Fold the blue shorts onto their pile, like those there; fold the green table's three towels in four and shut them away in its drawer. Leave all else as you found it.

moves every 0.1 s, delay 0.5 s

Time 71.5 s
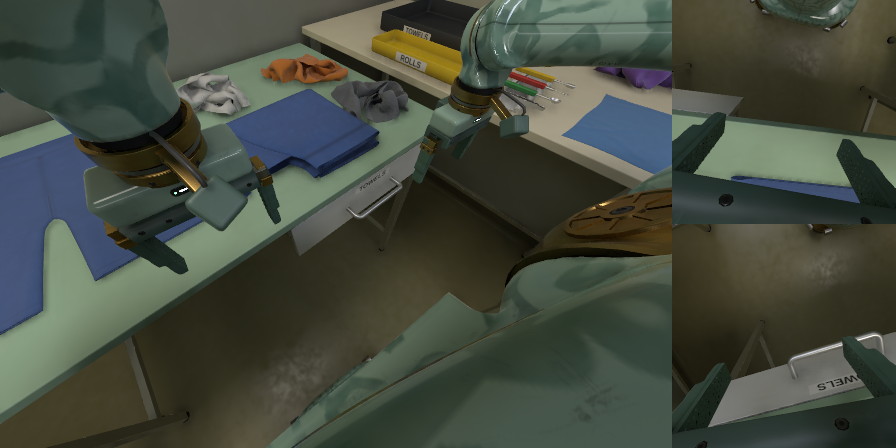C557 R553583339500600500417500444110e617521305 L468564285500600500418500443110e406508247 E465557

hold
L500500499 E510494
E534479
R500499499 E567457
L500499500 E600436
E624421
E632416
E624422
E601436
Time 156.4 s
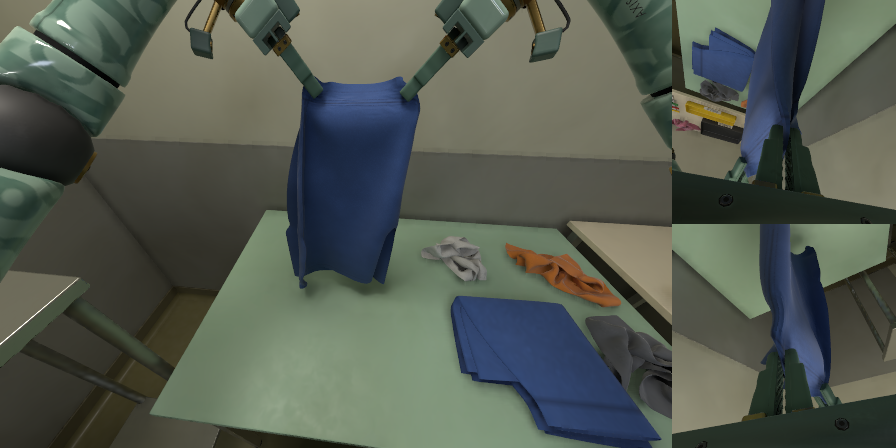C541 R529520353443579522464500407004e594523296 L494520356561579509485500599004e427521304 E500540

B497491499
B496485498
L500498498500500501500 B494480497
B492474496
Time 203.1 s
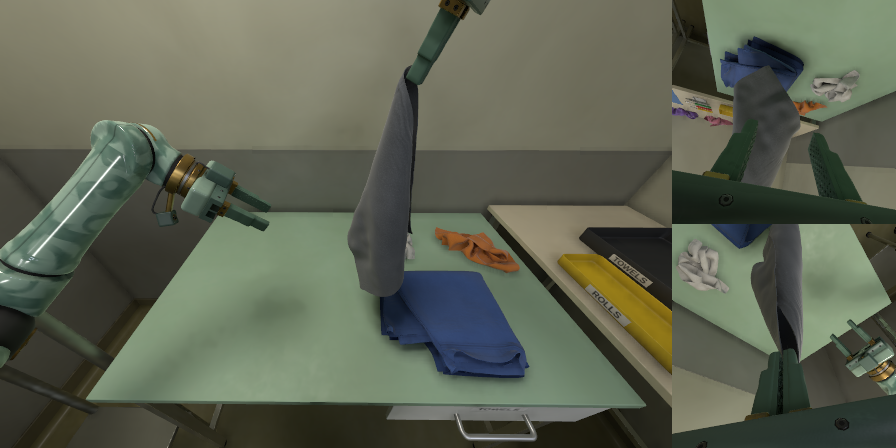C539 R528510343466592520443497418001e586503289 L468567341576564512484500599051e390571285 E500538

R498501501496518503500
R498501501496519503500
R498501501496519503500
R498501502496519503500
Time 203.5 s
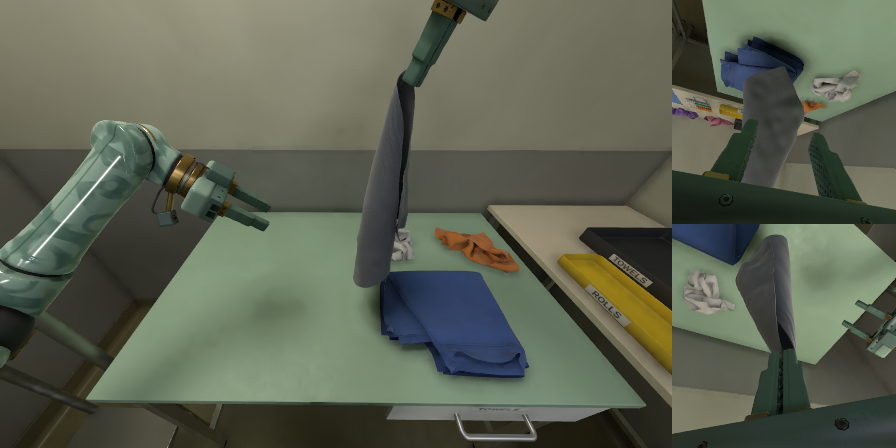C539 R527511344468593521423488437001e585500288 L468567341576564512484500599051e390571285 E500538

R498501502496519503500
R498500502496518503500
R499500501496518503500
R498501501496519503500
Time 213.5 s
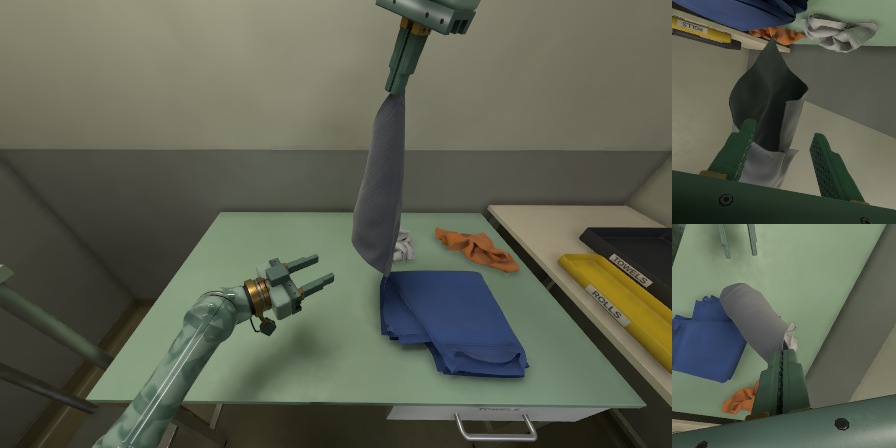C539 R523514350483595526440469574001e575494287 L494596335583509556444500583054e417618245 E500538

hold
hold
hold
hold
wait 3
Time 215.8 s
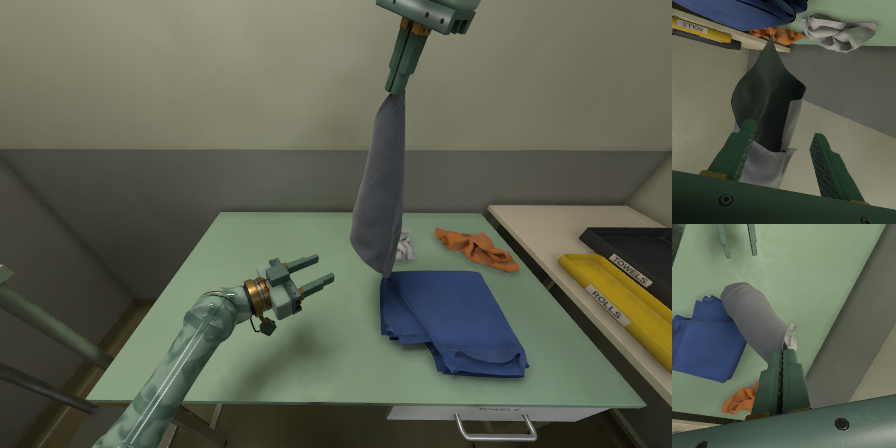C539 R523514350483595526440469574001e575494287 L494596335583509556444500583054e417618245 E500538

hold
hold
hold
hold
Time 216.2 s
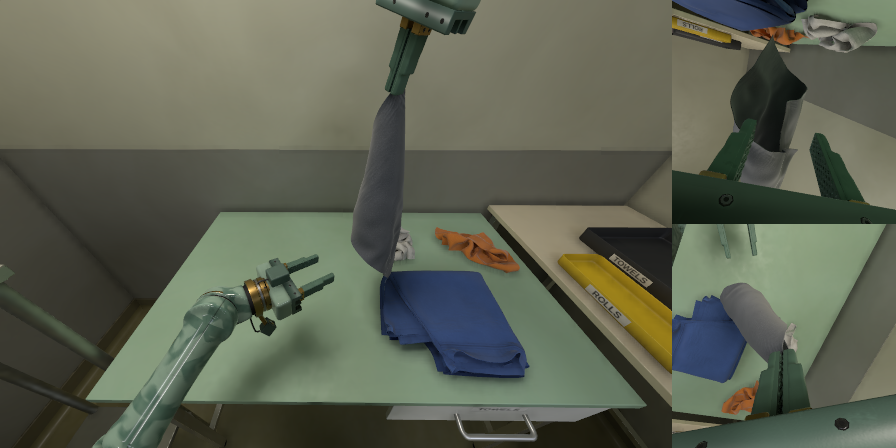C539 R523514350483595526440469574001e575494287 L494596335583509556444500583054e417618245 E500538

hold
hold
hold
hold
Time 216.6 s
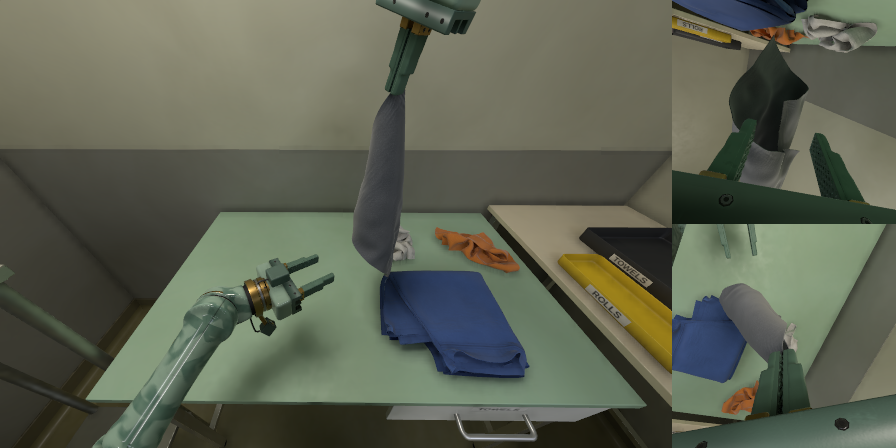C539 R523514350483595526440469574001e575494287 L494596335583509556444500583054e417618245 E500538

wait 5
L509500507501498499500
L518500514502497497500e527506505
L522499516503496496500
L519500515503495497497
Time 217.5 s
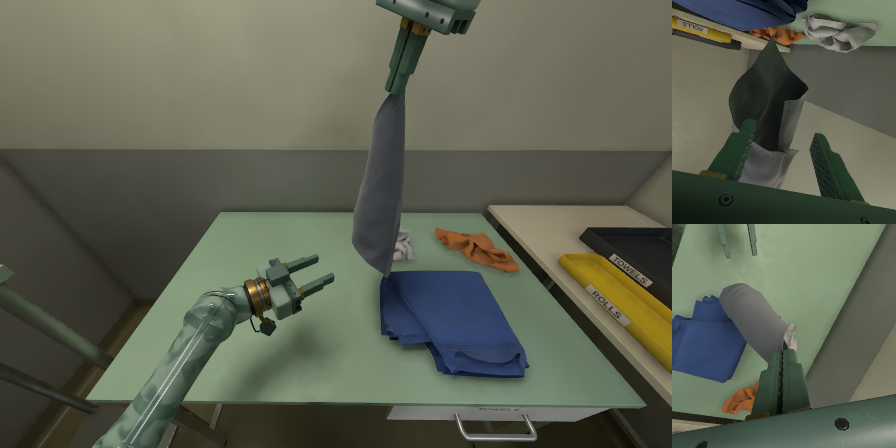C539 R523514350483595526440469574001e575494287 L494596335583509556444500583054e417618245 E500538

L517500515503495497500
L517500515503495497500
L517500514503495497500
L516499513502495497500
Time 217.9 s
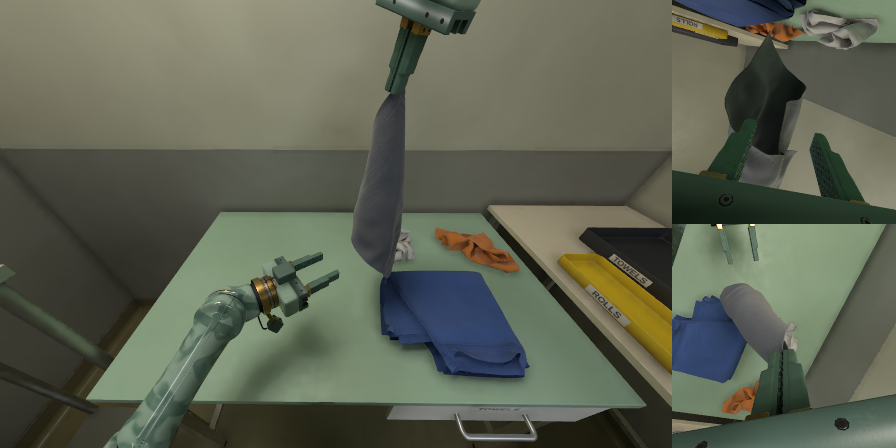C539 R523514350483595526440469574001e575494287 L498597338581507558442500582054e422619246 E500538

L514499512501497498500
L513499512
L512500512
L513499511
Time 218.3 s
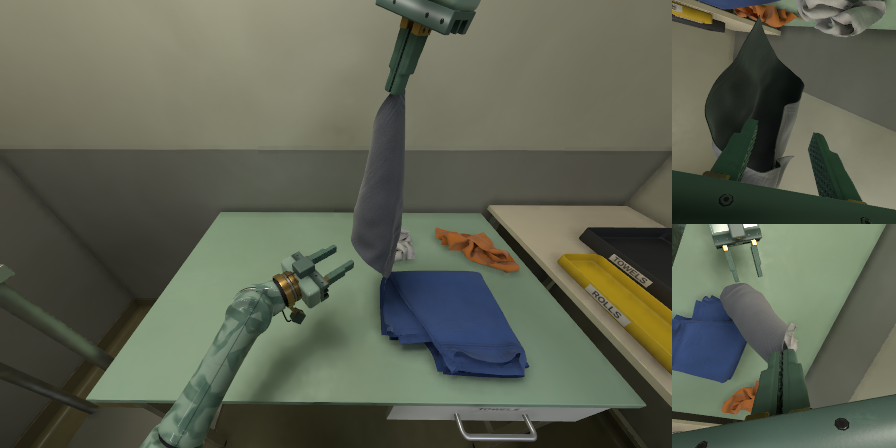C539 R523514350483595526440469574001e575494287 L507597345577499564436499577051e436620249 E500538

L512499510
L511499510
L510499509e511496508
L509499508e511496507
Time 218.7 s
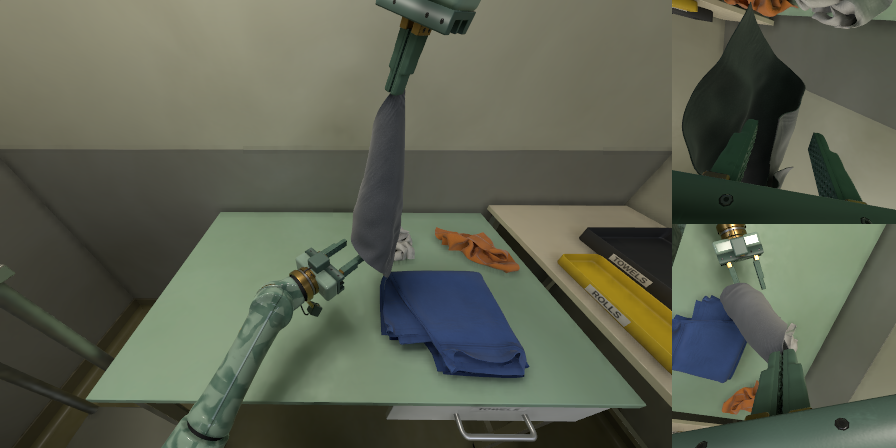C539 R523514350483595526440469574001e575494287 L512597350575497566434500575051e440620251 E500538

L506499505
hold
hold
hold
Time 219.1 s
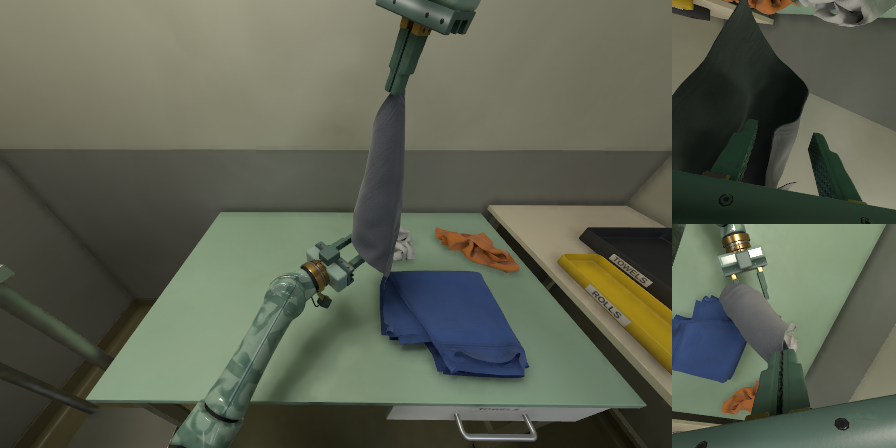C539 R523514350483595526440469574001e575494287 L518597355575497566434500575051e446618257 E500538

hold
hold
hold
hold
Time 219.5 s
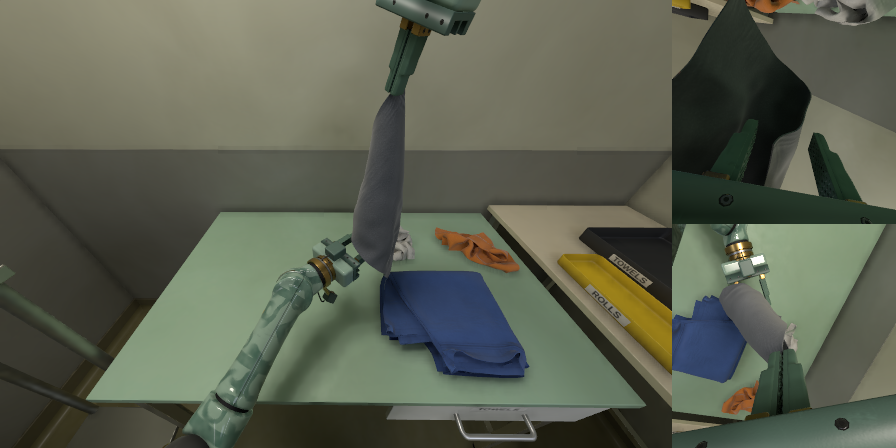C539 R523514350483595526440469574001e575494287 L520596357575497566434500575051e447617258 E500538

L500499499500500500496
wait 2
L500500500500500500496
hold
L500500499501500500496
hold
L499499500500500500496
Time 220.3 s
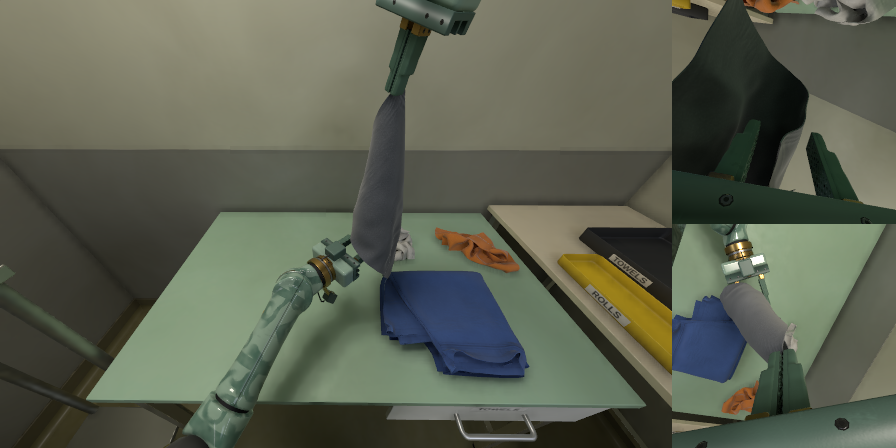C539 R523514350483595526440469574001e575494287 L520596357575497566433500575047e448617258 E500538

L499499500
L500499500500500500496
hold
L500499499500500500496
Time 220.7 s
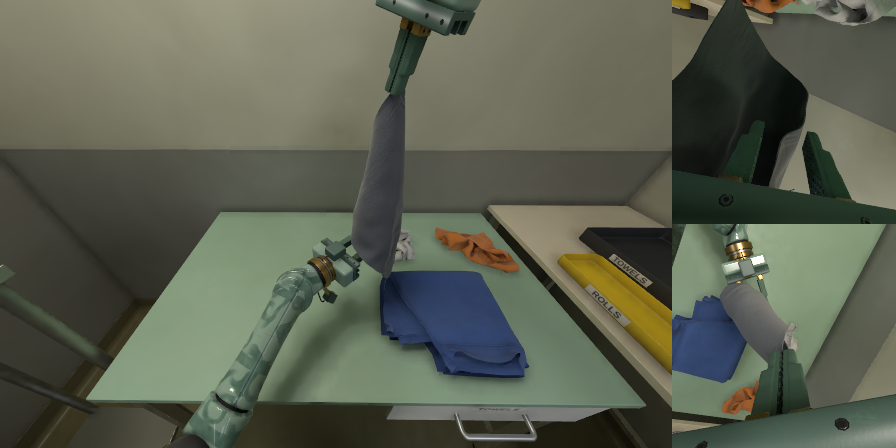C539 R523514350483595526440469574001e575494287 L520596357575497566433500575039e447617258 E500538

hold
L500500499500500500496
hold
L500500500500500500496
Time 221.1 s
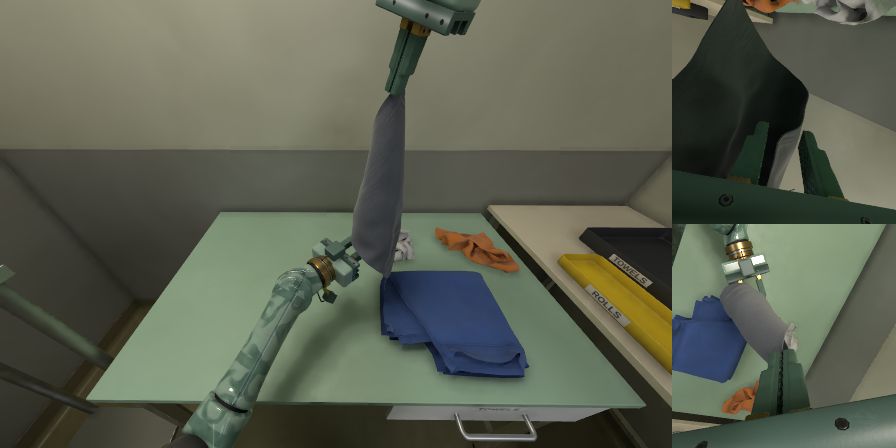C539 R523514350483595526440469574001e575494287 L520596357575497566433500575031e447617258 E500538

hold
L500499500500500500496
hold
L500499499500500500496
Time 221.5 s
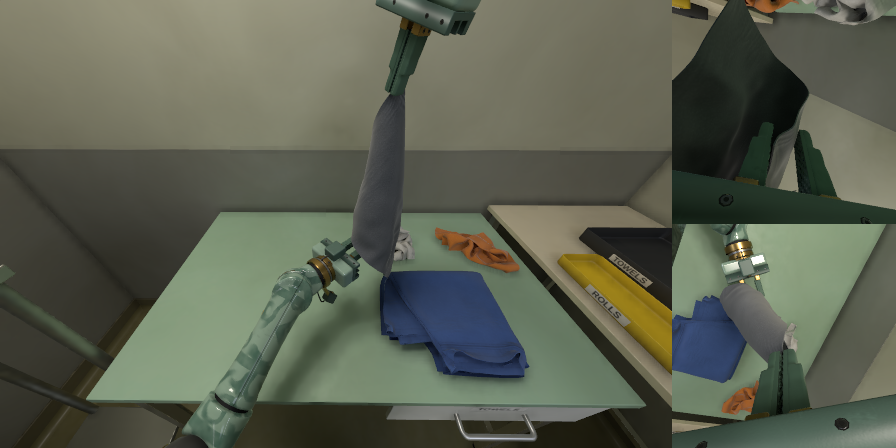C539 R523514350483595526440469574001e575494287 L520596357575497566433500575023e447617258 E500538

hold
L500500499500500500497
hold
L500499500500500500497
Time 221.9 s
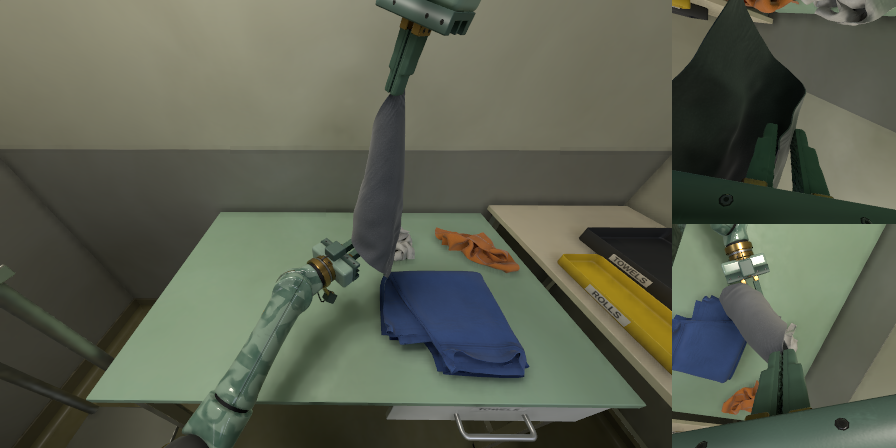C539 R523514350483595526440469574001e575494287 L520596357575497566434500575015e447617258 E500538

L500499500
hold
hold
hold
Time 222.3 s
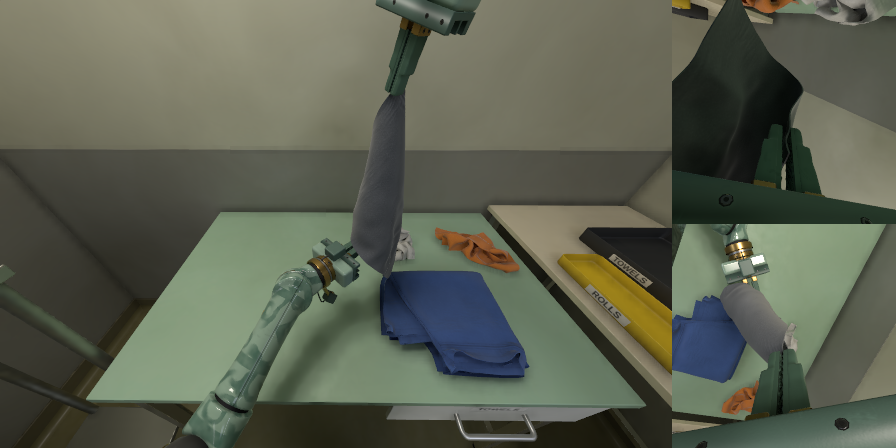C539 R523514350483595526440469574001e575494287 L520596357575497566434500575006e447617258 E500538

L500500499500500500505
hold
hold
hold
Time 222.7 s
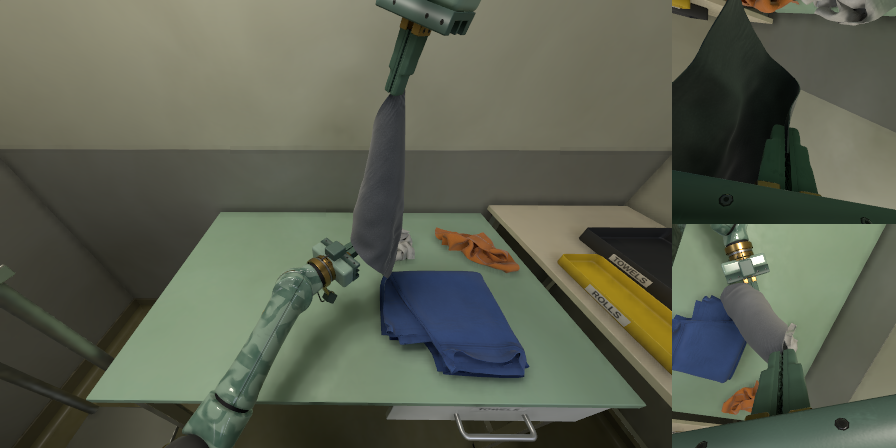C539 R523514350483595526440469574001e575494287 L520596357575497566433500575002e447617258 E500538

R500500499501493499500 L489499501498502503500
R500500499502486498500 L478498501496504506500
R499500500503483498500 L473497501495506508500
R499501500503483498500 L474496501494506508500
R500502499503483498500 L474495501494506508500
R500502499503482498500 L474494500495506508500e473490515
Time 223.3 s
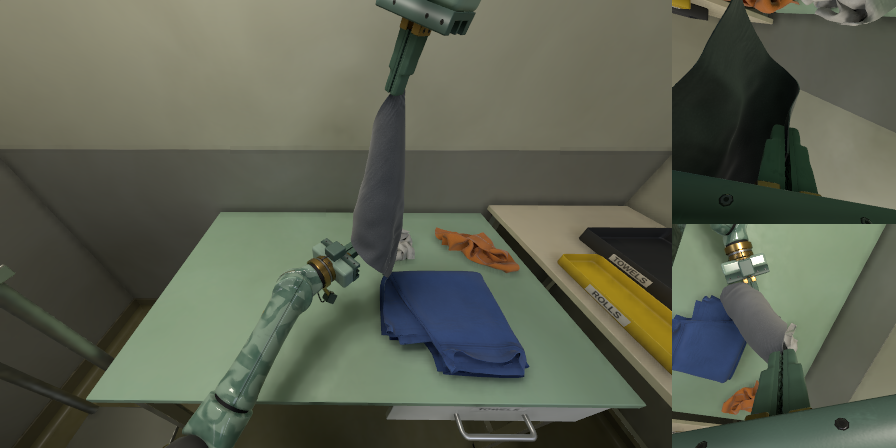C539 R523515350483595526437469571001e575494287 L519596357575499566434500575002e446617259 E500538

R499502499503483497500 L475494500495506507500
R499503499503483497500 L475494500495506507500
R499503499503483498500 L475492500495506508500
R500504499503483498500 L475492500494506508500
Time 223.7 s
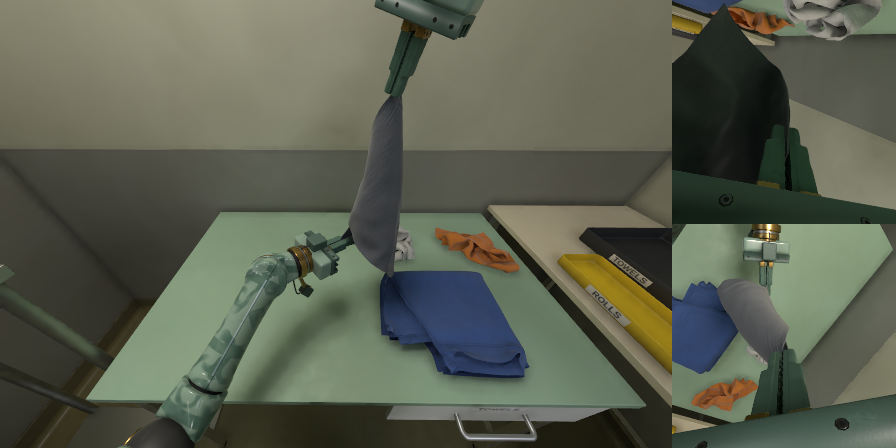C539 R523515350479594525421468552001e577497288 L508595358580513559441499581002e434614265 E500538

R500504499503483498500 L476492500494506508500
R499504499503483498500 L476492500495506508500
R499504499504483498500 L475490500495506509500
R499505499504482499500 L475489499495505510500
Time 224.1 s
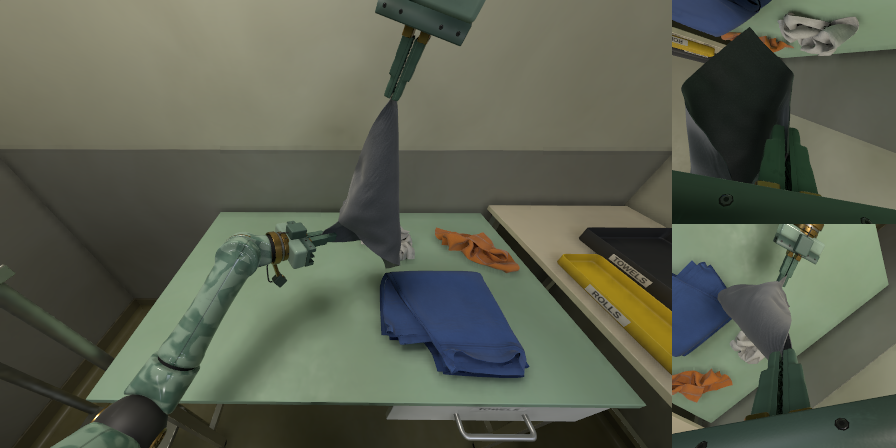C539 R523516350477594524410470532001e578499290 L498593358582524552447499585002e425611269 E500538

R499506499505482500500 L475487498495505511500
R499508498505483501500 L475485497496505511500e482474514
R499509497505483501500 L475483496496505511500e483473513
R499510497505482500500 L475482494496505511500e484471512
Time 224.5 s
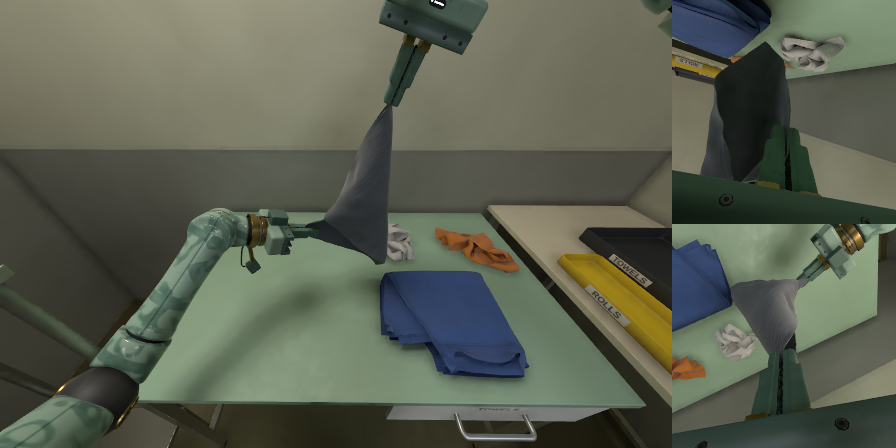C539 R523519350473594523404472504001e580503292 L487589358582539541456500590002e412600278 E500538

R498510497505482500500 L475481494495505511500
R498511497505483500500 L476481494495505511500
R498512497504483500500 L477483494496505512500
R499513497504482500500 L478482493496505512500
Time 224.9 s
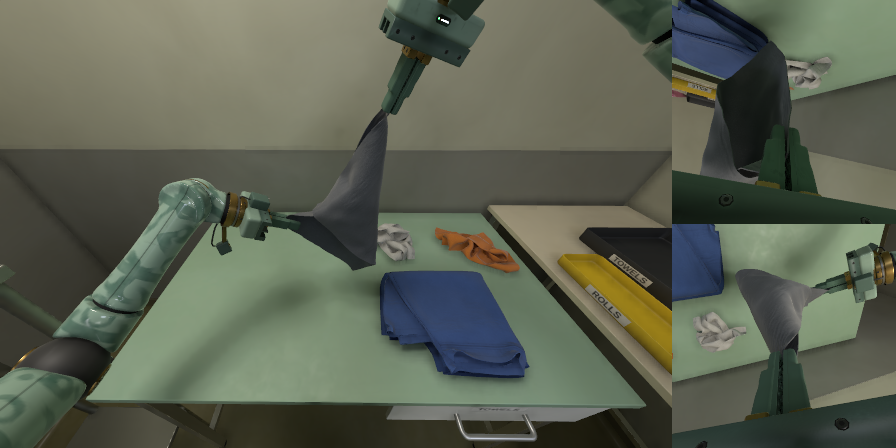C539 R522521349468592522406472480001e583507294 L477584357578553533461499592002e405591282 E500538

R498513496505482500500 L479483493495505511500
R498513496505482501500 L479484493496505511500
R498513496505484501500 L479486493497505510500
R498514496506485501500 L480488494497504510500
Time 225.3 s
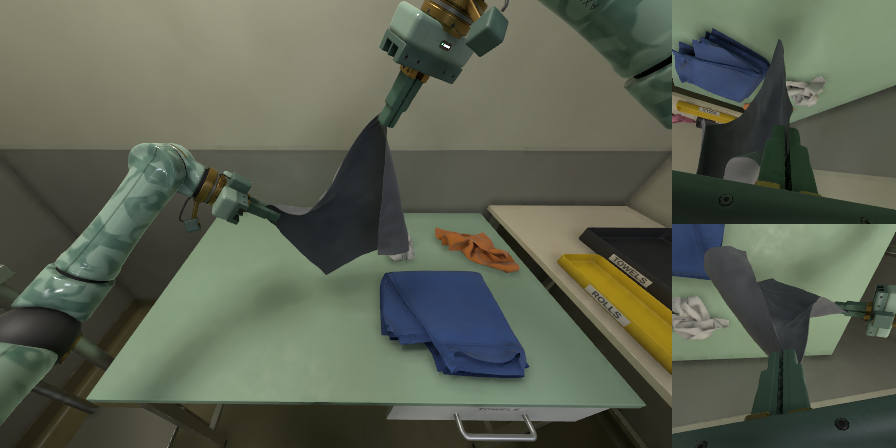C539 R521526349463591520415475454001e587514296 L467576355571567524468499595002e398579287 E500538

R498515496506485502500 L481488493498504510500
R498517496506484502500 L482488493498504510500
R499517495506484502500 L483488493498504510500
R498518494506485502500 L483489492498504510500
